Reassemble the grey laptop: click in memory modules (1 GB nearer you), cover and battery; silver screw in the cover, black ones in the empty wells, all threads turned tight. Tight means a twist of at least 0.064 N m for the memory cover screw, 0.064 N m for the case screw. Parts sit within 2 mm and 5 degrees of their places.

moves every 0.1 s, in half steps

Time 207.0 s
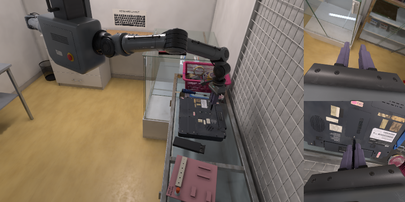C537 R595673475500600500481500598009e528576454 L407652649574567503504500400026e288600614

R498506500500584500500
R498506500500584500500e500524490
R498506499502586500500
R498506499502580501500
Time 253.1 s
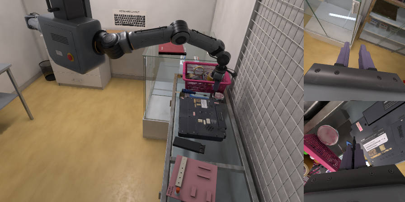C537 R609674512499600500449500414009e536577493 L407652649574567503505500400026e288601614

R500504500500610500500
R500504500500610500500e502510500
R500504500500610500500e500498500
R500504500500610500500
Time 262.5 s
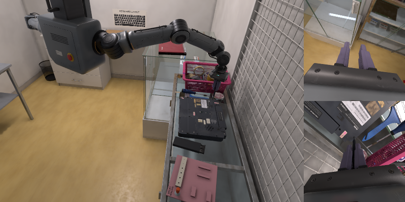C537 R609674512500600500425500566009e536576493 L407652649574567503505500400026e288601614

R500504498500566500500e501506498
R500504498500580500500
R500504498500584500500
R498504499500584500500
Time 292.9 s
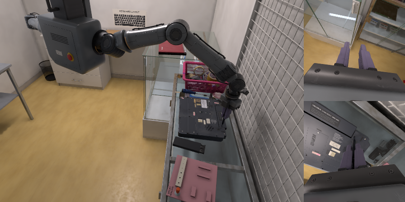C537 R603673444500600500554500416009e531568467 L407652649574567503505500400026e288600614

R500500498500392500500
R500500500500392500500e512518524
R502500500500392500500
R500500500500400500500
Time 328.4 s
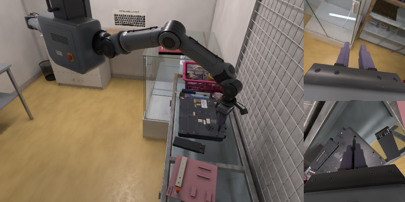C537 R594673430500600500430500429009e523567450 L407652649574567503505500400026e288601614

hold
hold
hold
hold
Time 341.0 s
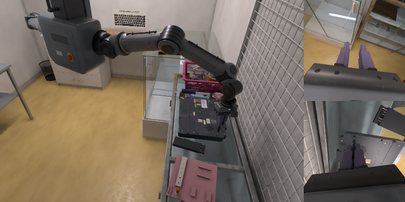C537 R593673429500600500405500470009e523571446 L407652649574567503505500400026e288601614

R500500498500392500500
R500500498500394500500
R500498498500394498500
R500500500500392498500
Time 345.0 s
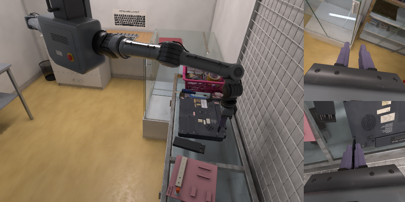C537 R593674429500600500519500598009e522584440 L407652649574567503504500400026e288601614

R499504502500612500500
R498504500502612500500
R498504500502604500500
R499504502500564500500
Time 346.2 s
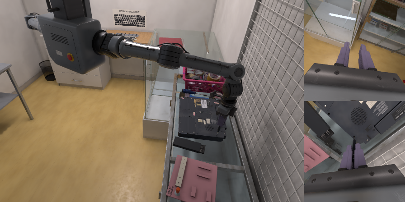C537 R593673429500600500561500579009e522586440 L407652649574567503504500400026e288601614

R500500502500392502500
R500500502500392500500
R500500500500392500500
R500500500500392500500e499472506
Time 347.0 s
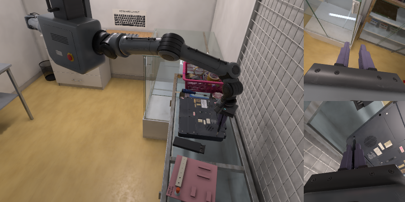C537 R593673429500600500421500561009e522577443 L407652649574567503505500400026e288601614

R500500500500394500500
R500498500500394500500
R498500499500392500500
R498500500502392500500
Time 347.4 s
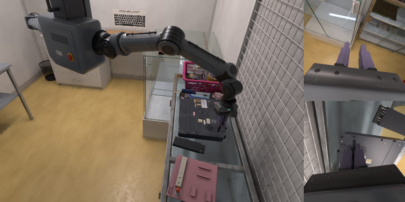C537 R593673429500600500404500472009e523571446 L407652649574567503505500400026e288601614

R500500500500392500500
R500498498500392500500
R500498500500392500500
R500500498500392498500
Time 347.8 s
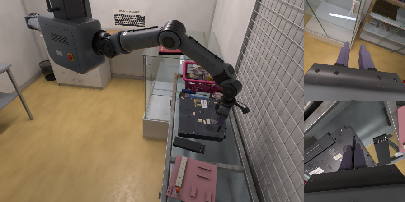C537 R593673429500600500447500415009e523567450 L407652649574567503505500400026e288601614

R500500498502394500500
R500500498500394500500
R502500500500392500500
R502500500500392500500
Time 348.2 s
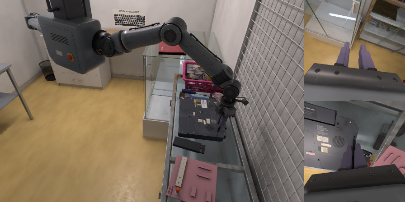C537 R593673429500600500537500407009e525564455 L407652649574567503505500400026e288601614

R500500498500392500500
R500500500502394500500
R502500500502394500500
R502498500500392500500
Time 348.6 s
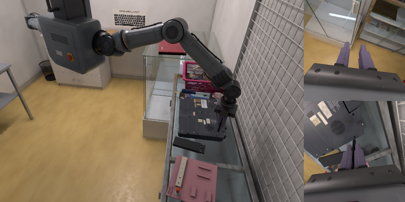C537 R593673429500600500594500465009e527565460 L407652649574567503505500400026e288601614

R502500500500400500500
R500504500500438500500
R498508500500486500500
R498506500500544500500
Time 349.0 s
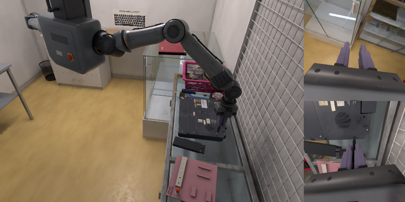C537 R593674429500600500600500496009e529566463 L407652649574567503505500400026e288601614

R498504500500590500500
R498504500500606500500
R498504500500610500500
R498504500500610500500
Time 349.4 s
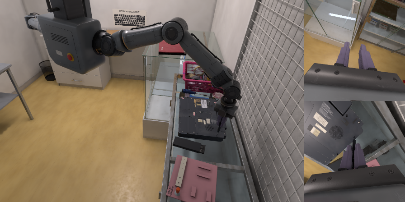C537 R593674429500600500567500425009e527565459 L407652649574567503504500400026e288601614

R499504502500610498500
R499504502500612498500
R499504502502612500500
R499504502502610500500
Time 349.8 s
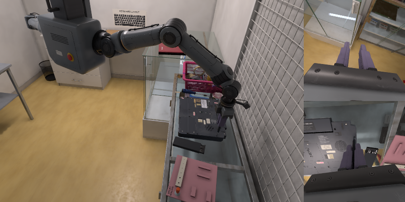C537 R593674429500600500489500401009e524565453 L407652649574567503504500400026e288601614

R499504502500610500500
R499504502500610500500
R499504502502610500500
R500504502502610500500
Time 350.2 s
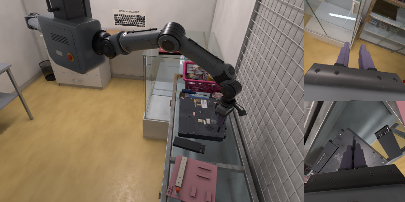C537 R593674429501600500419500441009e523568448 L407652649574567503504500400026e288601614

R500504502502610501500
R500504502500610500500
R500504502500610500500
R500504502502612500500
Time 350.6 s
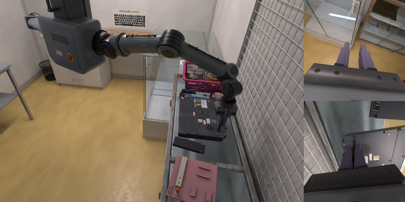C537 R593674429500600499402500521009e522574444 L407652649574567503505500400026e288601614

R500504502502612500500
R500504500500610500500
R500504500500610500500
R498504500502610500500
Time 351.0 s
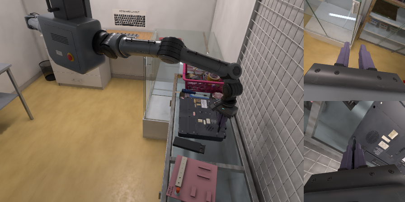C537 R593674429500600499450501587009e522580442 L407652649574567503505500400026e288601614

R498504500502610500500
R500504500502610500500
R500504500502610501500
R499504502500610500500
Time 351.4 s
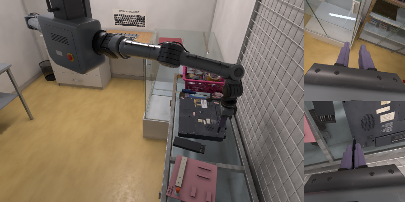C537 R593674429500600500521500598009e523585441 L407652649574567503505500400026e288601614

R499504502500610500500
R498504500502610500500
R498504500502604500500
R499504502500564500500
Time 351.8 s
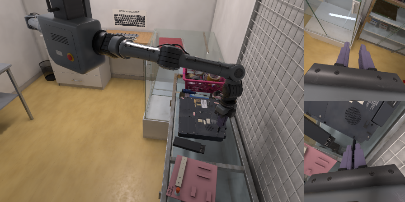C537 R593674429500600500588500547009e522587440 L407652649574567503504500400026e288601614

R499504502500522500500
hold
hold
R500500500
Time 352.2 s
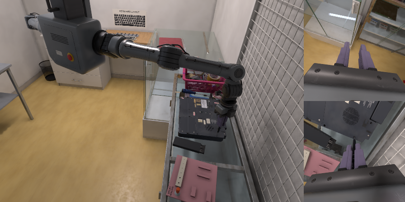C537 R593674429500600500590500543009e522587439 L407652649574567503504500400026e288601614

R500496500500494502500
R500496500500458500500
R502498501500418500500
R500498500500402500500
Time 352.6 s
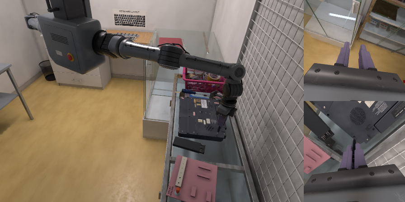C537 R593674429500600500564500576009e522587440 L407652649574567503505500400026e288601614

R500500502500398500500
R500500500500398500500
R500500500500400500500
R500498502500400500500
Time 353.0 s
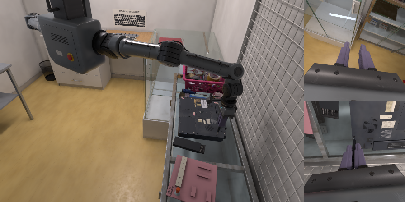C537 R593673429500600500492500600009e522584441 L407652649574567503504500400026e288601614

R500500502500398500500
R500500500500398500500e500472508
R500498500500398500500
R500498500500400500500
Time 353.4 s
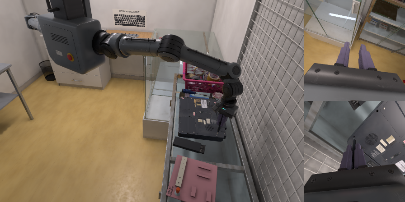C537 R593673429500600500430500572009e522578442 L407652649574567503505500400026e288601614

R500500502500400500500
R499500502500398500500
R498500500500400500500
R500500498500400498500
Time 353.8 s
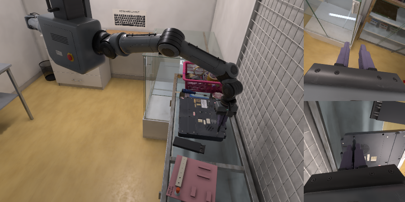C537 R593673429500600500400500492009e523573445 L407652649574567503505500400026e288601614

R500500498500398498500
R500500500500398500500
R500500500500400500500
R500498500500400500500
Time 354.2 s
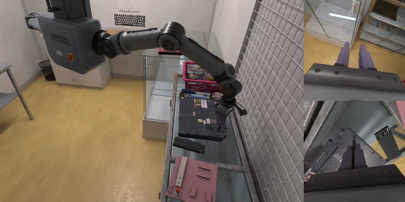C537 R593673429500600500435500424009e523568448 L407652649574567503505500400026e288601614

R500498498500400500500
R500500498500400500500
R500500498500400500500
R500500500500400500500
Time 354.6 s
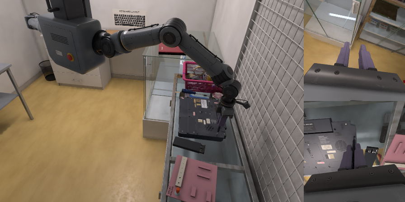C537 R593673429500600500507500400009e524565453 L407652649574567503505500400026e288601614

R502500500500398500500
R501500498500398500500
R500500498502400500500
R500500500502400500500
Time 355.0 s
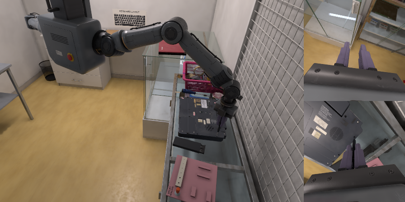C537 R593674429500600500576500435009e526564458 L407652649574567503505500400026e288601614

R502498500500400500500
R502498500500400500500
R500500500500406500500
R500506500500442500500
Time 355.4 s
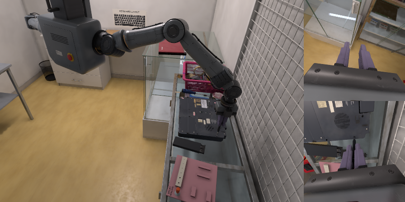C537 R593673429500600500600500500009e529566463 L407652649574567503505500400026e288601614

R500508500500490500500
R498506500500544500500
R498504500500588500500
R498504500500608500500
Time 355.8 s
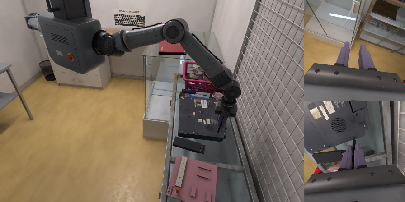C537 R593674429500600500595500470009e528565461 L407652649574567503504500400026e288601614

R498504500500610500500
R496504501500610500500
R497504503500610500500
R499504502500610500500
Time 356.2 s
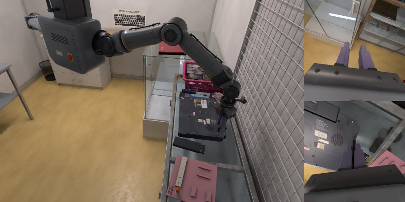C537 R593674429500600500532500405009e525565456 L407652649574567503504500400026e288601614

R499504502502612500500
R499504502502610500500
R499504502500610500500
R499504502500610500500
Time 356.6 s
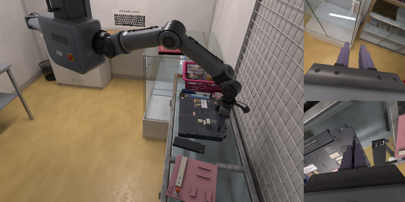C537 R593674429500600499450500413009e524567450 L407652649574567503504500400026e288601614

R499504502502610500500
R500504502502610500500
R500504502500610500500
R500504502500610500500
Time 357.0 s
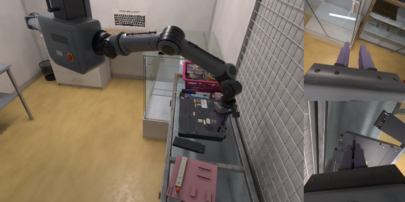C537 R593674429500600499405500468009e523571446 L407652649574567503504500400026e288601614

R500504502502610500500
R500504500502612500500
R500504500502612500500
R500504500502610500500
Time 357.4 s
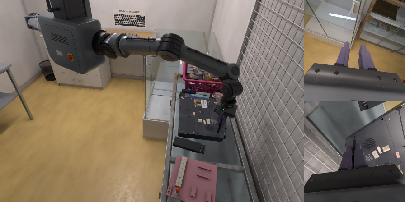C537 R593674429500600500419500559009e522577442 L407652649574567503504500400026e288601614

R500504502500610500500
R500504502500610500500
R500504500502610500500
R498504500502610500500
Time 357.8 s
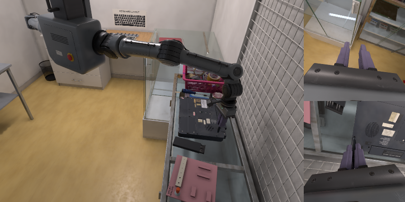C537 R593674429500600500489500599009e522583441 L407652649574567503504500400026e288601614

R498504500502610500500
R498504500500610500500
R498504500500610502500
R498504500502610500500
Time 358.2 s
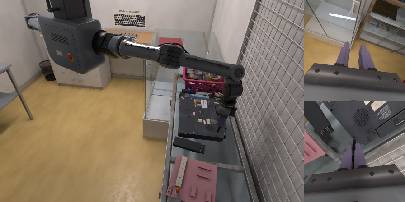C537 R593674429500600500558500581009e522586440 L407652649574567503505500400026e288601614

R498504500502602500500
R498504500500564500500
hold
R500504502500504500500
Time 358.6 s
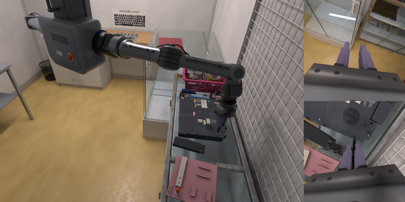C537 R593674429500600500590500544009e522587439 L407652649574567503505500400026e288601614

hold
hold
R500500500
R500496500502492500500
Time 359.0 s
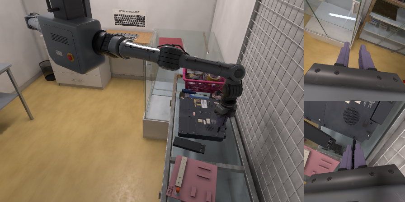C537 R593674429500600500590500544009e522588440 L407652649574567503505500400026e288601614

R502496500500454500500
R502496500500414500500
R500498502500396500500
R500500502500392500500
